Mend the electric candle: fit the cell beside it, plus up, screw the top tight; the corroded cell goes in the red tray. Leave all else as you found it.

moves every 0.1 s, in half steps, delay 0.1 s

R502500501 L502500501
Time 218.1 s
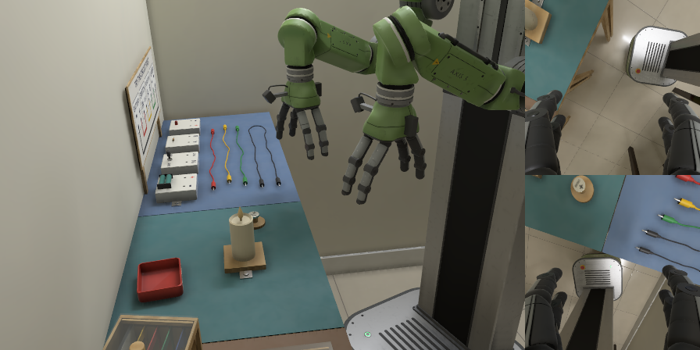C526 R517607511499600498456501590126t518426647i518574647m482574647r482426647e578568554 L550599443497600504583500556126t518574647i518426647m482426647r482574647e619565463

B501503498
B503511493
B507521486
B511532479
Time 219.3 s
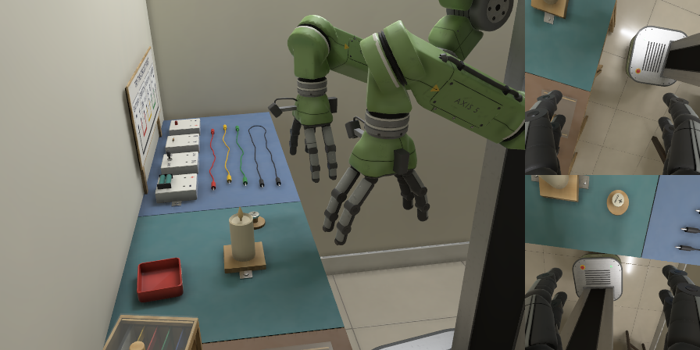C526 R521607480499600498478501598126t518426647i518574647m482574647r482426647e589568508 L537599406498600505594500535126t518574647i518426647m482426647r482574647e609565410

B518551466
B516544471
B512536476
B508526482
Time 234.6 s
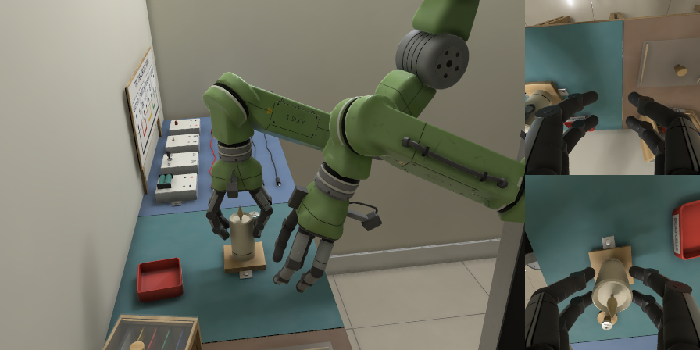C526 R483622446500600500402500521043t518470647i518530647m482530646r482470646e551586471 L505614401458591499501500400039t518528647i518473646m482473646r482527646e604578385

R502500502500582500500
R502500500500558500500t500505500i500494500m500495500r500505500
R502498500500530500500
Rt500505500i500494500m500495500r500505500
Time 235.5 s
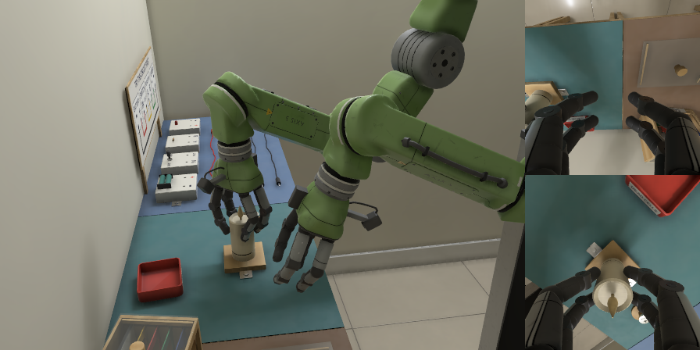C526 R483622446500600500421500562027t518478647i518521647m482523647r482478647e551587471 L505614401458591499501500400039t518528647i518473646m482473646r482527646e604578385

Rt500531484i500457474m500457475r500542476
R502498500500488500500i500457474m500457475r500541476
R502496500500462500500r500542475
R502496500500434500500t499529485i500457474
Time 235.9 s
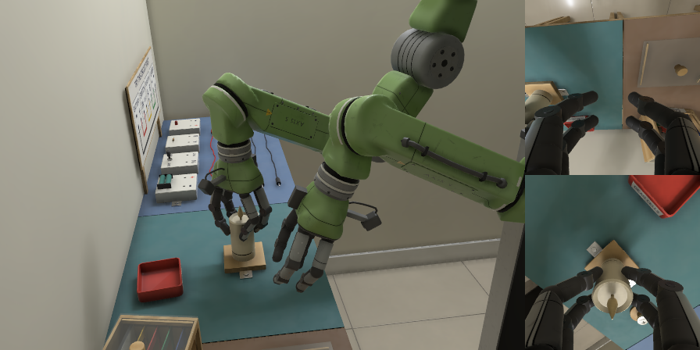C526 R483623446500600500414500552022t519481645i518519646m482521646r482479646e551587471 L505614401458591499501500400039t518528647i518473646m482473646r482527646e604578385

R502496500500412502500t499530484i500456472m500456473r500544473
R502496500500398502500t499532482i500454469m500454470r500546470
R502496500500394500500
R502496500500392500500
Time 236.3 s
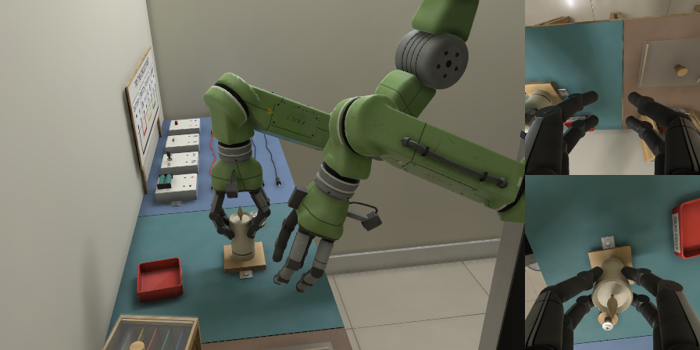C526 R483622446500600500401500484022t519481645i518519646m482521646r482479646e551586471 L505614401458591499501500400039t518528647i518473646m482473646r482527646e604578385

R500496500500392500500
R500496500500392500500
R500496500500394500500
R500496500498394500500
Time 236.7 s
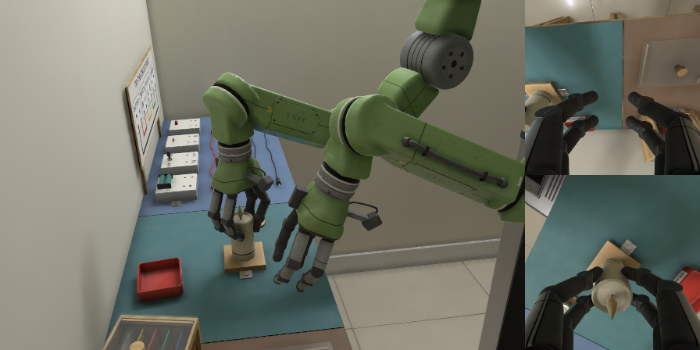C526 R483622446500600500442500418022t519481645i518519646m482521645r482479646e552584471 L505614401458591499501500400039t518528647i518473646m482473646r482527646e604578385

R500496500498392502500
R500496500500392502500
R500496500500394502500
R500496500500394500500
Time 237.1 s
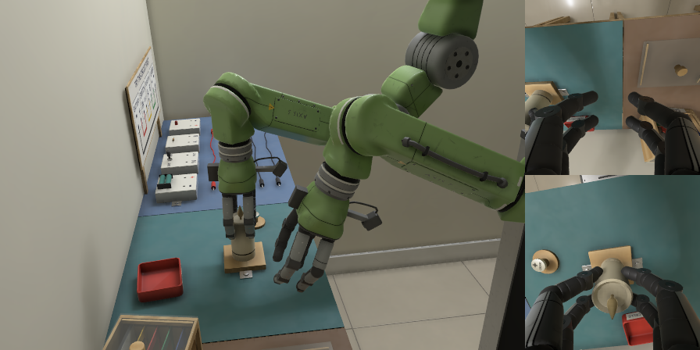C526 R483622446500600500517500401022t519481645i518519646m482521645r482479646e553582472 L505614401458591499501500400039t518528647i518473646m482473646r482527646e603578385

R500496500500392500500
R500496498500392500500
R500496498500394502500
R500496498500392502500
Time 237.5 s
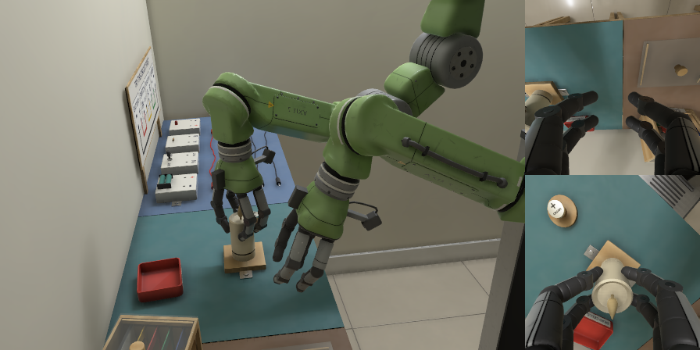C526 R483622446500600500587500451022t519481645i518519646m482521645r482479646e553579472 L505614401458591499501500400039t518528647i518473646m482473646r482527646e603578385

R500496498500392500500
R500496498500392500500
R500496498498394500500
R500496498498394500500
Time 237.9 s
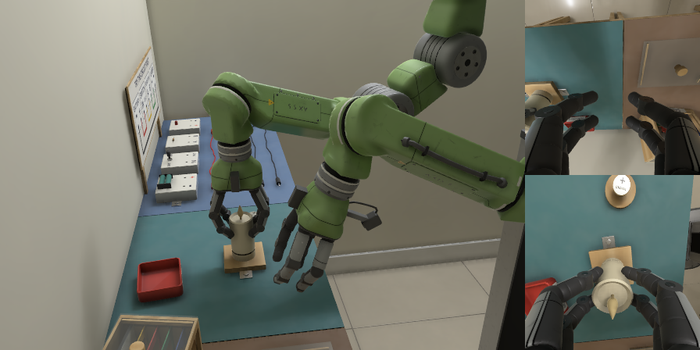C526 R483622446500600500596500527022t519481645i518519646m482521646r482480645e554576472 L505614401458591499501500400039t518528647i518473646m482473646r482527646e603578385

R502496498500394502500
R502496498500392502500
R502496498500392500500
R502496498500394500500t499531483i501454470m501454470r501546470
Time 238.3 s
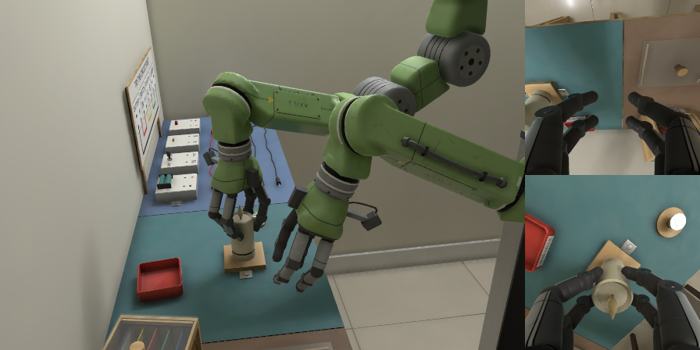C526 R483622446500600500556500583022t519481645i518519646m482521646r482480646e554573472 L505614401458591499501500400039t518528647i518473646m482473646r482527646e603578385

R502496498498394500500
R502496498498392500500
R502494498500392502500
R502492498500394502500
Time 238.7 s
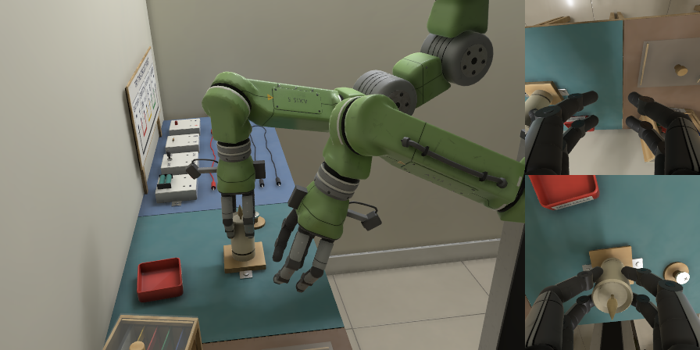C526 R483622446500600500481500598022t519481645i518519646m482521646r482479646e555570472 L505614401458591499501500400039t518528647i518473646m482473646r482527646e604578385

R502492500500394500500
R502490500500400500500
R502488500500416500500i501454470m501454470r501546470
R502488500498442500500i501454470m501454470r501546470
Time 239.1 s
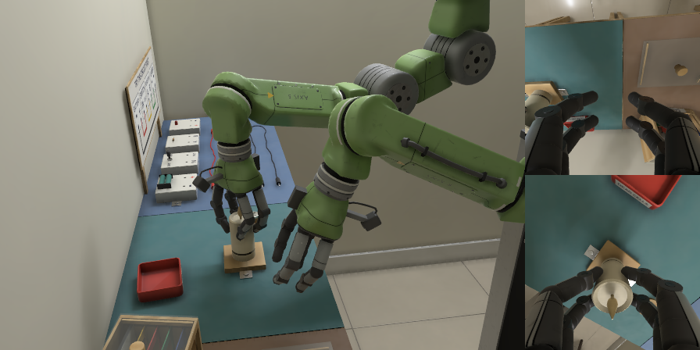C526 R483621446500600500421500562022t519481645i518519646m482521645r482479645e555566473 L505614401458591499501500400039t518528647i518473646m482473646r482527646e604578385

R504496502500472500500i501454470m501454470r501546470
R502502502500492500500i501454470m501454470r501546470
R502500500i501454470m501454470r501546470
Ri502454470m502454470r501546470
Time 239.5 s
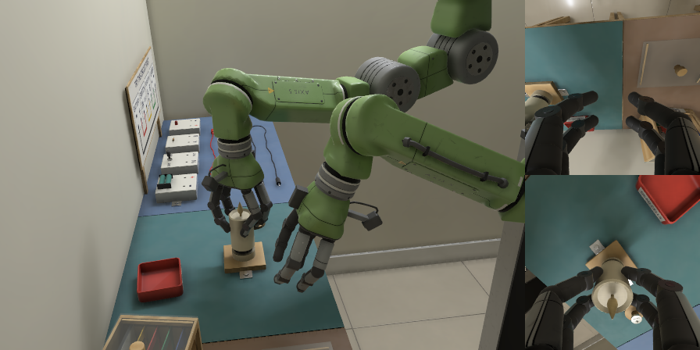C526 R483621446500600500414500551022t519481645i518519646m482521645r482479645e555564473 L505614401458591499501500400039t518528647i518473646m482473646r482527646e603578385

Ri502454470m502454470r502546470
R502496500500502500500i502454470m502454470r502546470
R502492500500506500500i502454470m502454470r502546470
R502484502500508500500i502454470m502454470r502546470
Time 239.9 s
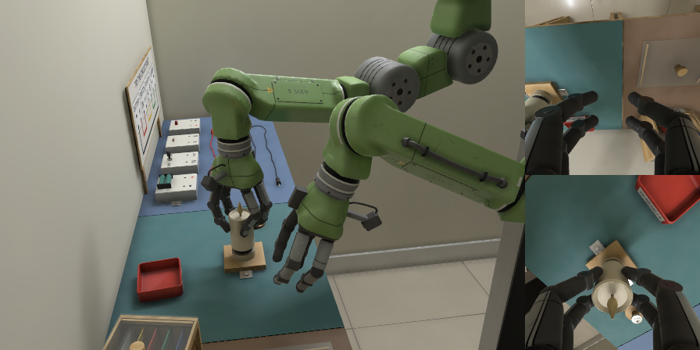C526 R483620446500600500415500553022t519481645i518519646m482521645r482479645e555564473 L505614401458591499501500400039t518528647i518473646m482473646r482527646e604578385

R502474502500510500500i502454470m502454470r502546470
R502462502500510500500i502454470m502454470r502546470
R502450504500510500500t498531484i502454470m502454470r502546470
R501446518500514502500i502454470m502454470r502546470
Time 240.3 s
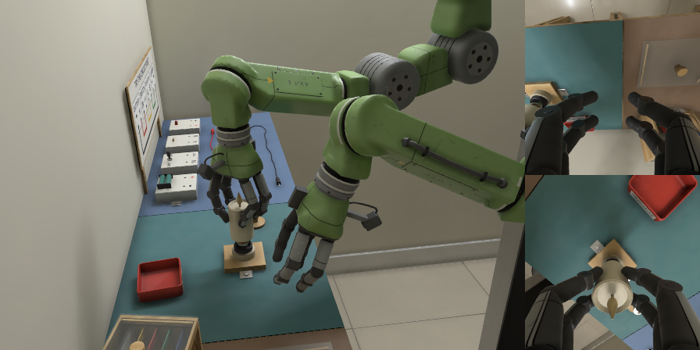C526 R483613446500600499419500559022t519481645i518519646m482521645r482479645e555561473 L505614401458591499501500400039t518528647i518473646m482473646r482527646e603578385

R498450540500522506500i502454470m502454470r502546470e513476515 Le498502500
R499464564498530510500i502454470m502454471r502546470e523494525 L500498506
R498482584497534514500i502454470m502454470r502546470e529522531 L493498516e494504500
R498498594499534516500i502454470m502454470r502546470 L483498535e476498505
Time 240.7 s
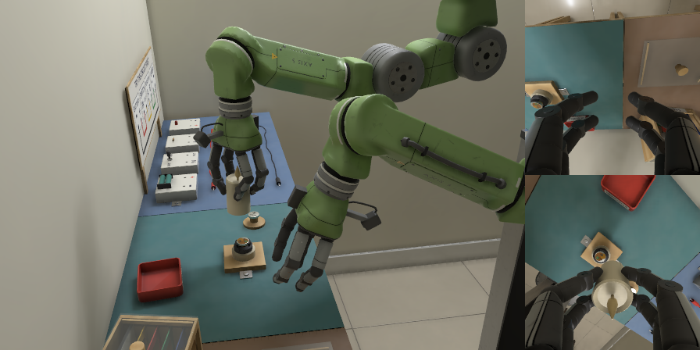C526 R482605459492600499433496574022t519481645i518519646m482521645r482479645e560561478 L504614402458591499501500400039t518528647i518473646m482473646r482527646e602579386

R496502598499532516500i502454470m502454470r502546470 L472496557
R496504598499532516500i502454470m502454470r502546470 L461496576
R494506596501532516500i502454470m502454470r502546470 L456496586
R494504596501530516500i502454470m502454470r502546470 L454496592
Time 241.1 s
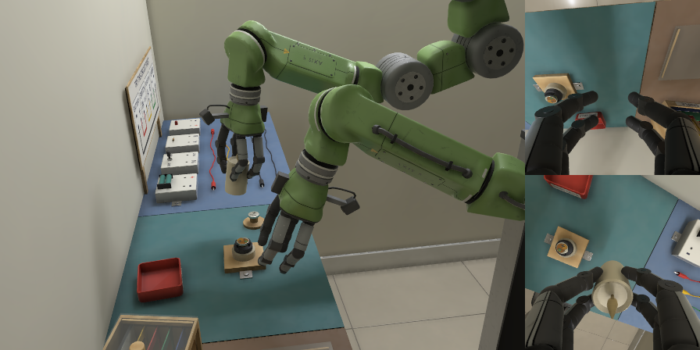C526 R480606482479598501456489589022t519481645i518519646m482521645r482479645e567566483 L495613419458591499501499400039t518528647i518473646m482473646r482527646e591579390

R496504596501530516500i502454470m502454470r502546470 L454498594502500502500
R498504594501530516500i502454470m502454470r502546470 L454500592
R498504592501530516500i502454470m502454470r502546470 L456504590
R498502586501528516500i502454470m502454470r502546470 L459510580
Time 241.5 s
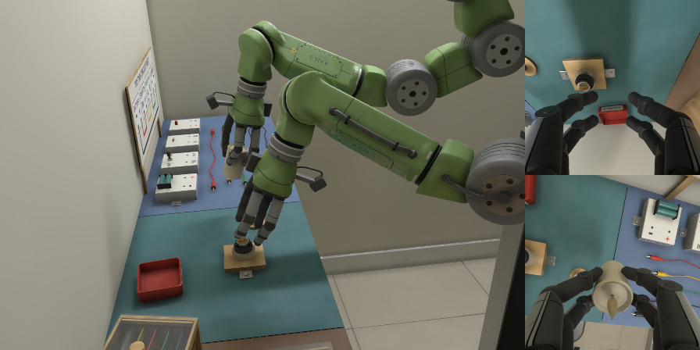C526 R479607500470595505475487596022t519481645i518519646m482521645r482479645e571570487 L486614437458591499502499400039t518527647i518473646m482473646r482527646e577577400

R497502576501524514500i502455470m502454470r502546470 L469522561
R499502562501518512500i502455470m502454470r502546470 L480528539
R498500550502514508500i502454470m502454470r502546470 L495526516
R500498536502510506500i502454470m502454470r502546470 L502518500
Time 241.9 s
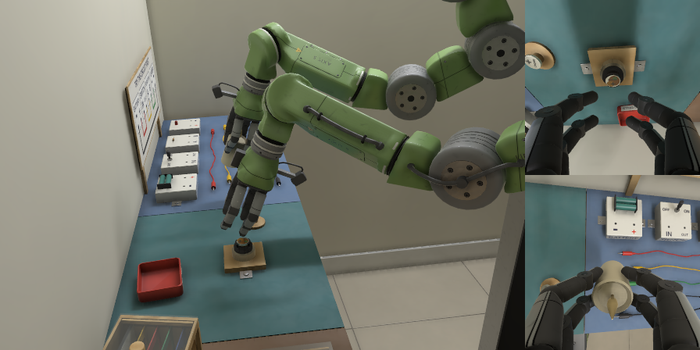C526 R478608515463592510491485599022t519481645i518519646m482521645r482479645e572573488 L481619447458591499501499400039t518527647i518473646m482473646r482527646e571576405

R501498522504504504500i502455470m502454470r502546470 L504508496
R502498510i502455470m502454470r502546470
R502498502i502455470m502454470r502546470
R502498500i502455470m502454470r502546470
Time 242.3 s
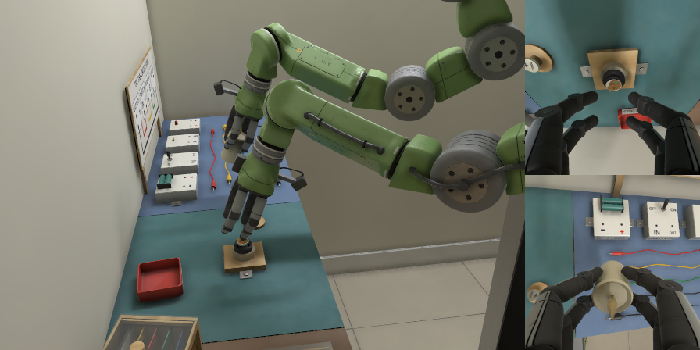C526 R478608518462592512493484598022t519481645i518519646m482521645r482479645e572573489 L481620446458591499501500400039t518527647i518473646m482473646r482527646e571577405

Ri502455470m502454470r502546470
Ri502455470m502454470r502546469
Ri502455470m502454470r502546469
Ri502455470m502454470r502546469
R502496496i503454470m502454470r502546470 L502498496
Ri503454470m503454470r502546470
R502498496i503454470m503454470r503546470
Ri503455470m503454470r503546470
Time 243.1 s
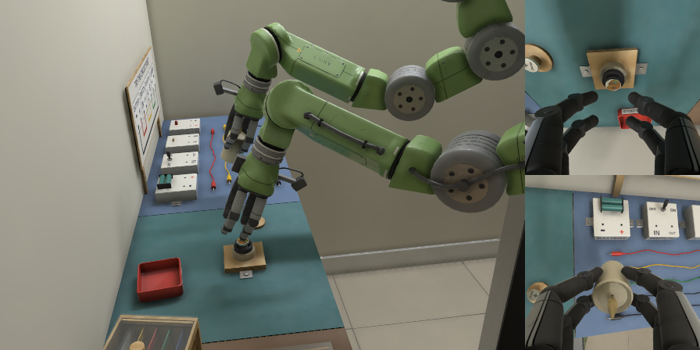C526 R478608518462592512493484598022t519481645i518519646m482521645r482479645e572573489 L481620446457591499501500400039t518527647i518473646m482473646r482527646e571577405

Ri503455470m503454470r503546469
Ri503454470m503454470r503546469 Lt500498500i500501500m500501500r500499500
Ri503454470m503454470r503546470 L500508498t500497499i500504499m500504499r500496499
Ri503454470m503454470r503546470 L498520498t500499500i500501500m500501500r500499500
Ri503455470m503454470r503546469 L498528498t500497499i500504499m500504499r500496499
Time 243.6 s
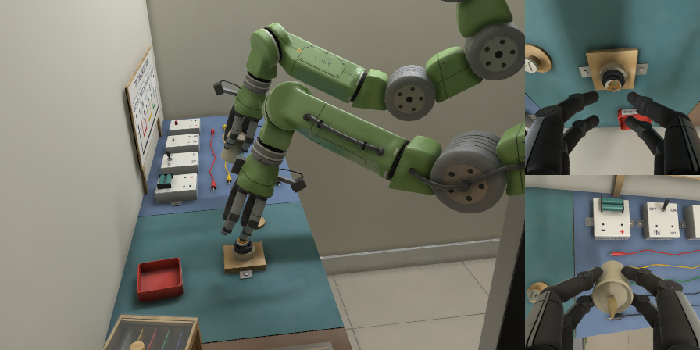C526 R478608518462592512493484598022t519481645i518519646m482521645r482479645e572573489 L481622446457591499501500400034t518525646i518475646m482475646r482525646e571578405

Ri503455470m503454470r503546469 L498530498t500500501i500499501m500499501r500501501
Ri503454470m503454469r503546469 L498524498
Ri503454470m503454469r503546469 L500516498502502498500
Rt498531484i503455470m503454469r503546469 L502506498
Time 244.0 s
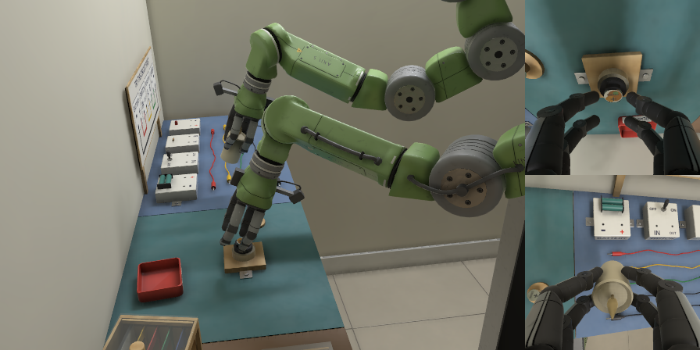C526 R478608518462592512493484598022t519481645i518519646m482521645r482480645e572573489 L480628446458591500501500400035t518525647i518475647m482475647r482525647e571579404

Ri503455470m503454469r503546469 L502502498500500500500
Ri503455470m503454469r503546469
Ri503455470m503454470r503546470 L502498500t500497500i500503500m500503500r500497500
Ri503455470m503454469r503546469 Lt500494500i500506500m500506500r500494500
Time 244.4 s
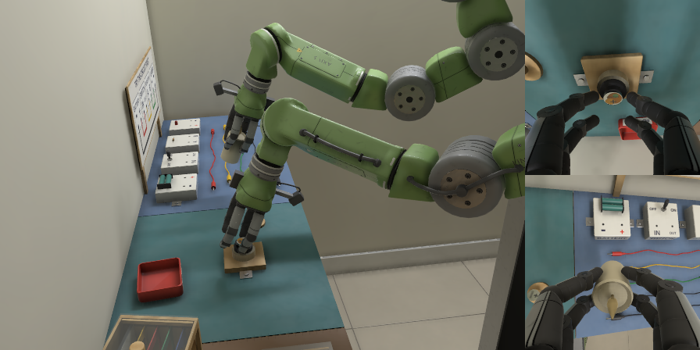C526 R478608518462592512493484598022t518481645i518519646m482521645r482480645e572573489 L480628446458591500501500400034t518525647i518475647m482475647r482525647e571579405

Ri503455470m503454469r503546469 Lt500494500
Ri503455470m503454469r503546469 Lt500494500i500506500m500506500r500494500
Ri503455470m503454469r503546469 Lt500497499i500503499m500503499r500497499
Ri503455470m503454469r503546469 Lt500494498i500507498m500507498r500493498
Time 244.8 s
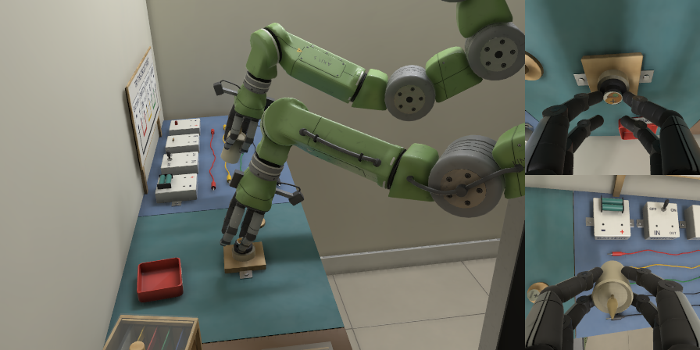C526 R478608518462592512493484598022t518481645i518519646m482521645r482480645e572573489 L480628446458591500501500400023t518519647i518480647m482482647r482518647e571579405

Ri503455470m503454469r503546469
Ri503455470m503454469r503546469
Ri503455470m503454469r503546469
Ri503455470m503454469r503546469
Ri503455470m503454469r503546469
Ri503455470m503454469r503546469 L502498498
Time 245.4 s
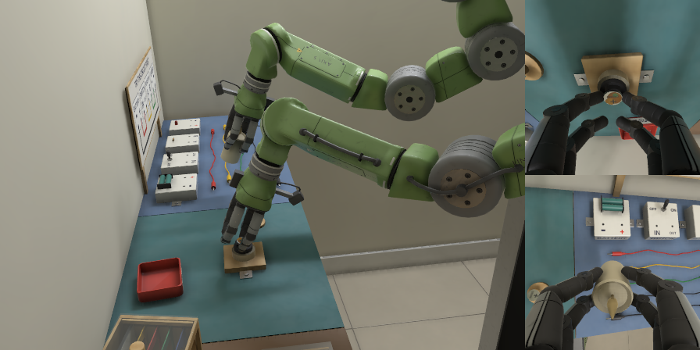C526 R478608518462592512493484598022t518481645i518519646m482521645r482480645e572573489 L480628446458591500501500400021t518519647i518481647m482487645r482513645e571579405

Ri503455470m503454469r503546469 L502492498
Ri503455470m503454469r503546469 L502482498
Ri503455470m503454469r503546469 L492470492500498502500
Ri503455470m503454469r503546469 L475462485500496502500
